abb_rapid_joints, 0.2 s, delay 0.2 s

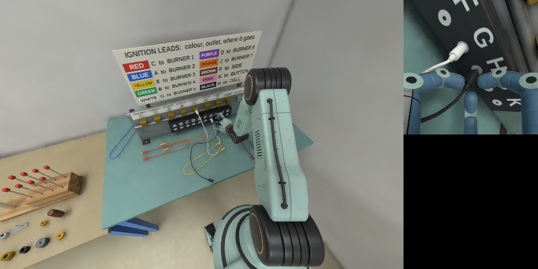R joints 23 50 116 -24 -59 65, 594 -173 887, 91 -2 -42, 19 -87 46, 20, tips 0 -17 132, 16 9 133, -15 9 132. Torso joints 301. Base. Camera 40 181 1547, 57 -24 -78, -38 -92 0
MoveAbsJ [22.8,50.2,116.1,-23.7,-58.8,65.5], vmax, fine, tool0;
g_MoveTo 19.5;
Set_thumb [0.0,-17.5,132.4];
Set_index [15.8,9.2,132.5];
Set_middle [-15.1,8.9,132.3];
Set_torso [300.9];
Set_base [0.0,0.0,0.0];

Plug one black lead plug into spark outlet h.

MoveAbsJ [22.8,50.1,116.4,-23.6,-59.0,65.4], vmax, fine, tool0;
g_MoveTo 4.1;
Set_thumb [0.0,-9.6,132.4];
Set_index [7.9,5.1,132.7];
Set_middle [-8.3,4.4,132.4];
Set_base [0.1,0.0,0.0];
